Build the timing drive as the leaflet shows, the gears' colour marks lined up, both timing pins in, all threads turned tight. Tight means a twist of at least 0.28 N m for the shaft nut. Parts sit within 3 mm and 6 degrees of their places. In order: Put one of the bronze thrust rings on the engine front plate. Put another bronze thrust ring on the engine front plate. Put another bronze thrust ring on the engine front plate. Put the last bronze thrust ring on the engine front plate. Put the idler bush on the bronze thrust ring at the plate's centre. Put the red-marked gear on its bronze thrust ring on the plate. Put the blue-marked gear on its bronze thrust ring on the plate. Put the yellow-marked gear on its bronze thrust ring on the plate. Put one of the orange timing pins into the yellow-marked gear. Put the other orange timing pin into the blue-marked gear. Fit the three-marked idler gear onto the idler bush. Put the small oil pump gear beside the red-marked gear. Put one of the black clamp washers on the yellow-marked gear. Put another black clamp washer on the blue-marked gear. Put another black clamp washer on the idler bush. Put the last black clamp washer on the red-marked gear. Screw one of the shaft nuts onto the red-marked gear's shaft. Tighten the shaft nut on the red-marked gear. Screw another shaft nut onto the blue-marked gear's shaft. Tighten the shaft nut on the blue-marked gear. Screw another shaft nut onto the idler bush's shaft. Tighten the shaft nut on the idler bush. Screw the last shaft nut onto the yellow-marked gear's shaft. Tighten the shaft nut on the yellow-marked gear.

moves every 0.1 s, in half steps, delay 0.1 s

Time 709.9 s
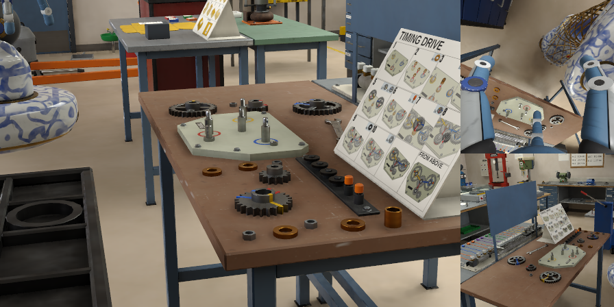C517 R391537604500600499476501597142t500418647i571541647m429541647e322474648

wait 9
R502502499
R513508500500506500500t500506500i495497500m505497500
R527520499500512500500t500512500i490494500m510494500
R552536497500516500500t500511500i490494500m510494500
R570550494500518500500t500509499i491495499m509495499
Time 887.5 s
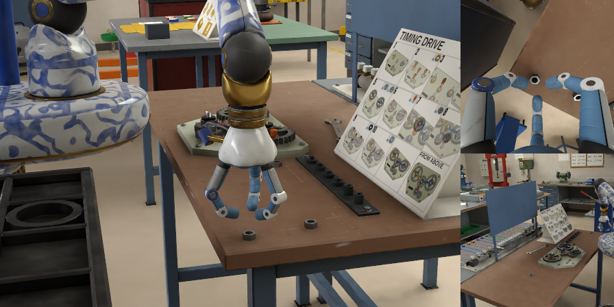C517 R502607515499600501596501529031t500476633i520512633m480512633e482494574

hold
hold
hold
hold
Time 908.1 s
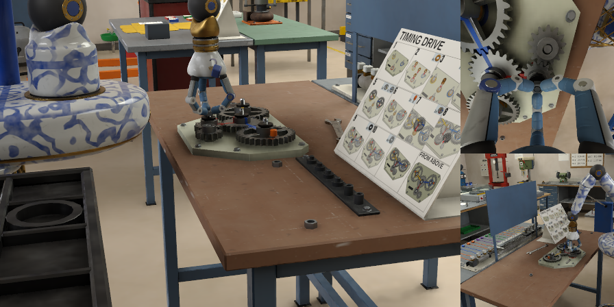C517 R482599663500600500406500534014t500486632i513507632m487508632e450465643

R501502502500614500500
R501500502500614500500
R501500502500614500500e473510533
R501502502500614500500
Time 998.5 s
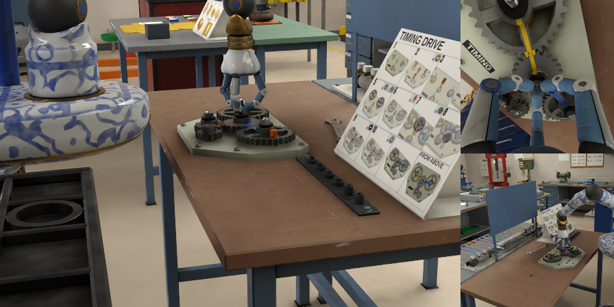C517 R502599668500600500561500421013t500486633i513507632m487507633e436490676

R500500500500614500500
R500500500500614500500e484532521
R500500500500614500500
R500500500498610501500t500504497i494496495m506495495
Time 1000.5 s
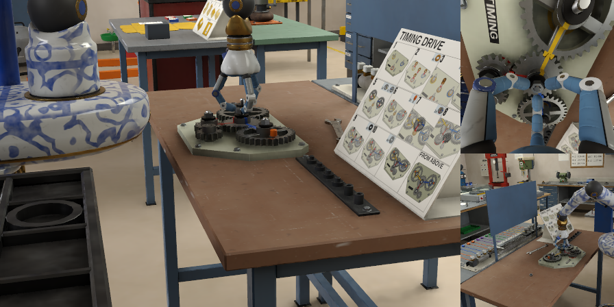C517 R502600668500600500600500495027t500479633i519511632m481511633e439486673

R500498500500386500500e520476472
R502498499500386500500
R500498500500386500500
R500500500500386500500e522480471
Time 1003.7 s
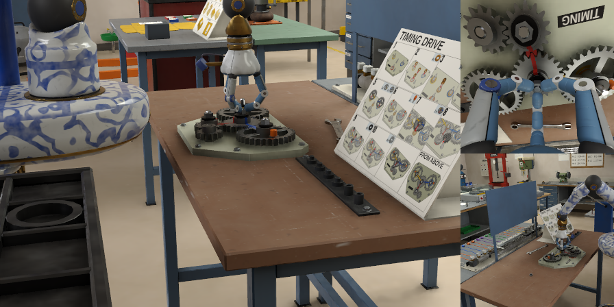C517 R502600668500600500556500583014t500485632i513507632m487508633e445479664

R500504500500616500500
R500504500500616500500e480530533
R500504500500616500500
R500504500500616500500
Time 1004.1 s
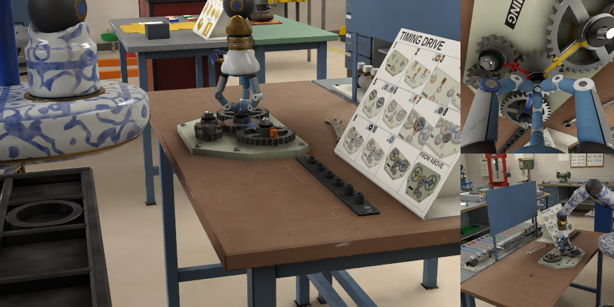C517 R502600668500600500599500513014t500485632i513507632m487508633e441484670

R500504500500616500500e480530526
R500504500500618500500
R500504500500618500500e480532526
R500504500500616500500
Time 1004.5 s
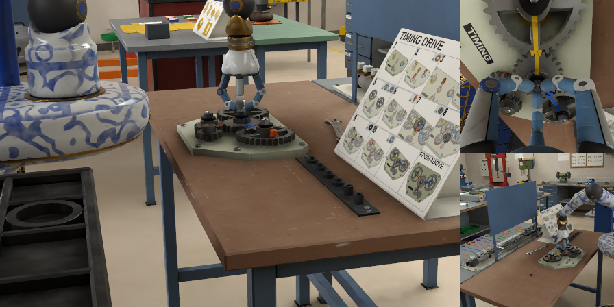C517 R502600668500600500576500435014t500485632i513507632m487508633e437489675

R500504500500616500500e483532523
R500502500500616500500
R500502500500616500500
R500502500500616500500e485530518
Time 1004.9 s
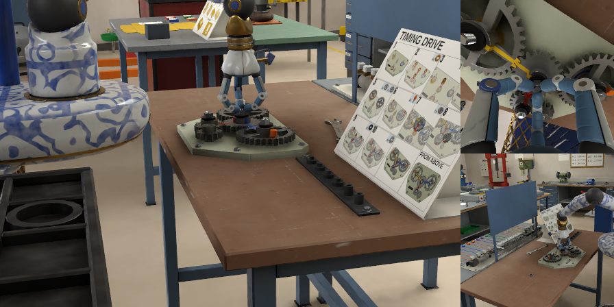C517 R502600668500600500503500400014t500485632i513507632m487508633e434495679

R500502500500612500500t500502499i497499498m504497497
R500502500500588500500t500501499i499500499m502499499
R500502500500556500500t500499500i501500500m499500500
R500504500498514501500t500498500i501501500m499501500
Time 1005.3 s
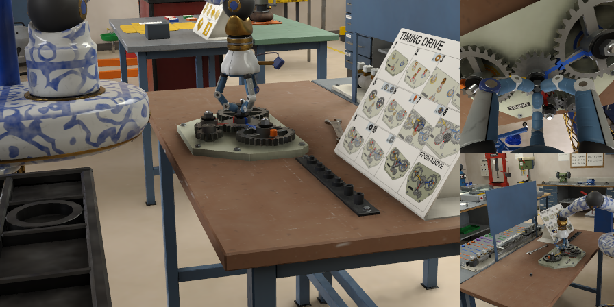C517 R502600668500600500438500422014t500485632i513507632m487508633e431500682

R500504500498474501500t500497500i502501500m498501500e500502500
R500502500500432500500t500497500i503502500m497502500
R500500500500402500500t500496500i505503500m495503500e507482491
R500498500500388500500
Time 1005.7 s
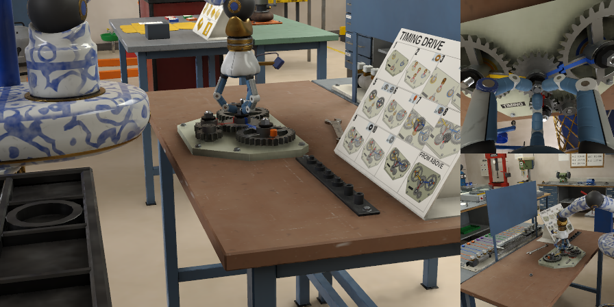C517 R502601668500600500462500407020t500482632i515509632m485509632e432499682

R500500500500386500500e512476485
R500500500500384500500m499500500
R500500500500384500500t500499501i500500501e513474483
R500498500500386500500
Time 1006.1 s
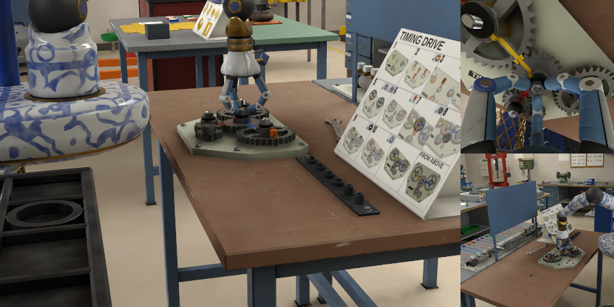C517 R502600668500600500543500410027t500479632i519511632m481511633e434494679

R500498500500386500500e515474482
R499500498500386500500
R500500500500384500500e517474477
R500500500500386500500
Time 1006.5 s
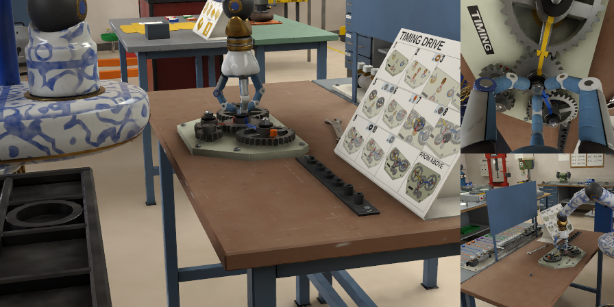C517 R502601668500600500596500472027t500479633i519511633m481511633e438488674

R500498500500386500500e519476476
R499498498500386500500
R500500500500386500500
R500500500498384501500e522480471
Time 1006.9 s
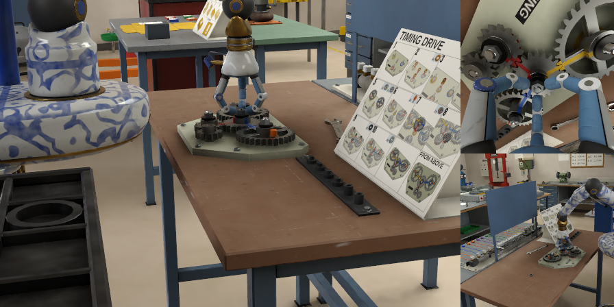C517 R502600668500600500585500552027t500479633i519511633m481511633e442483669

R502500499498384501500
R500500500500386500500e522482471
R499498498500386500500
R499498498500386500500
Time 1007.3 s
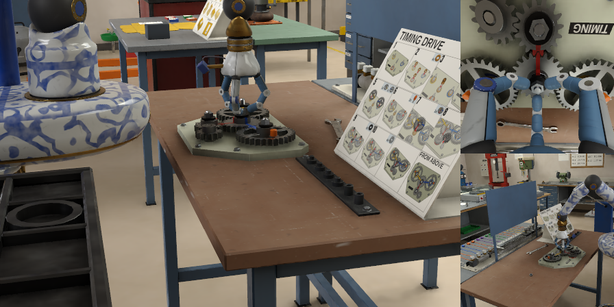C517 R502601668500600500518500598027t500479633i519511633m481511633e446478663

R500500500500386500500e524486470
R500500500500386500500
R500500500498386501500
R500498500498386501500
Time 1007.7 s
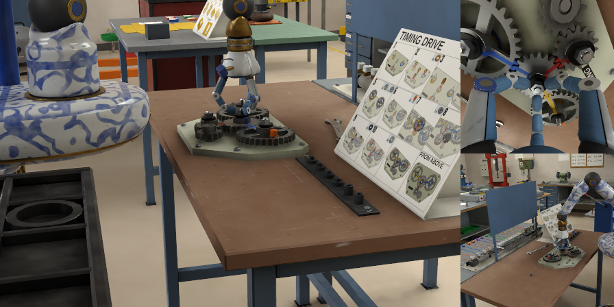C517 R502600668500600500439500579027t500479633i519511633m481511633e451475656

R500500500500390500500t500503500i497498500m502499500e521492469
R500500500500414500500t500505500i495497500m504498500
R499500498500444500500t500505500m504498500
R500498500500472500500t500504500i495497500m504498500
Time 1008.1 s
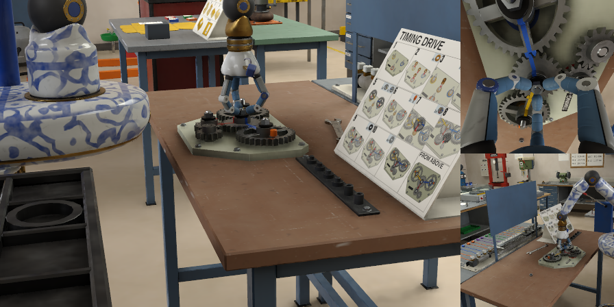C517 R502600668500600500402500521021t500482633i515509633m483509633e456473650

Rt500504500i495497500m504498500
Rt500499499i499500499m501500499
Rt500501498i496498496m503498497
R500500500500504500500t500505496i492496493m507496494
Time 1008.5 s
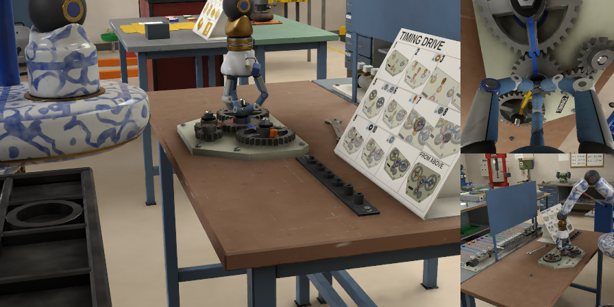C517 R502600668500600500401500514016t500484633i513507633m485508633e456473649

R500500500500522500500t500510494i486492490m513492491
R500502500500546500500
R500502500500578500500t500509494i486492490m513493491e485508524
R500502500500602500500i486492489m514492490
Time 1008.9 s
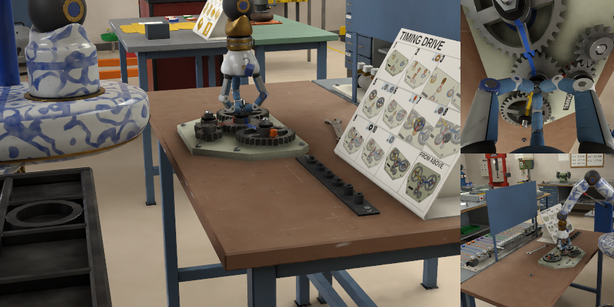C517 R502600668500600500407500536014t500485632i512507632m486508631e455473650

R500502500500614500500t500510493i485492488e477514536
R502502499500616500500t500511493i485491488m515492489
R502502499500616500500e477516536
R502502499500616500500t500512492i483491487m516491488
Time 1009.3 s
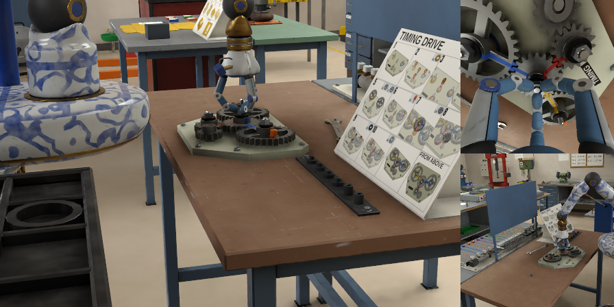C517 R502600668500600500461500592014t500485632i512507632m487508631e451475656

R502502499500618500500i483490486m517490487e477520536
R502502499500616500500t500512491i482490485m517490486
R502504499500616500500e476524534
R502504499500616500500
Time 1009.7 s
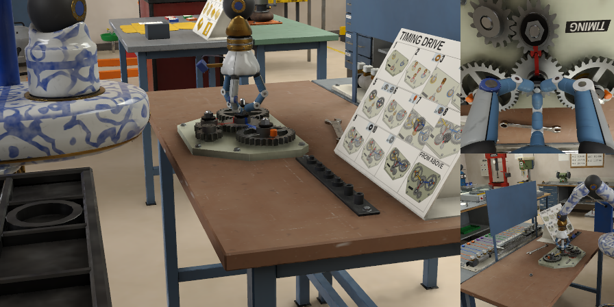C517 R502600668500600500543500590014t500486632i512507632m487508632e446479663

R502502499500616500500
R502502499500616500500e478526533
R501504497499618498500
R501504497499616498500
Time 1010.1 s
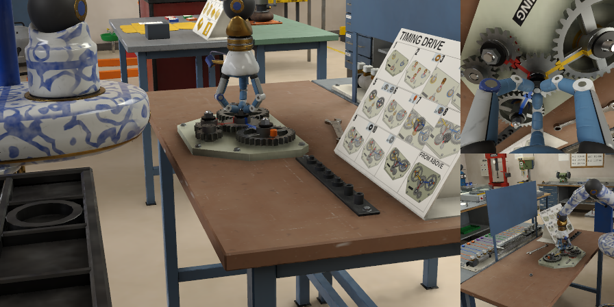C517 R502600668500600500596500529014t500485632i512507632m486508632e441483669

R501504497500616500500e480530526
R499504498500616500500
R499504498500616500500e481532526
R499504498500616500500
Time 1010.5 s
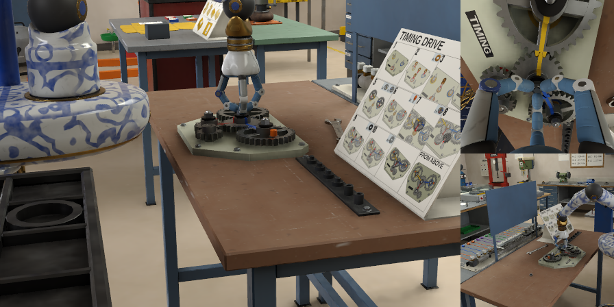C517 R502600668500600500586500448014t500486632i512507632m487508632e437489675

R499504498500610500500
R499504498500598500500e487526517
R499502498500580500500
R498502501500562500500
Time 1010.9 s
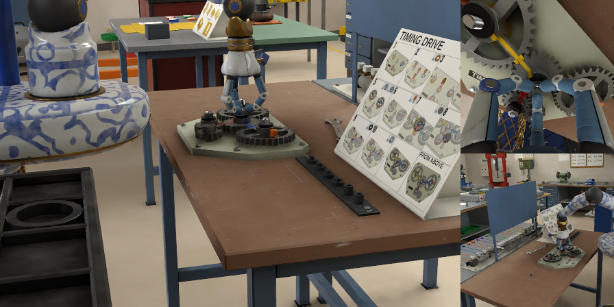C517 R502601668500600500527500404014t500485632i512507632m487508632e434494679

R498502501500546500500
R498502501500534500500
R498502501500528500500e494512506
R498502501500526500500
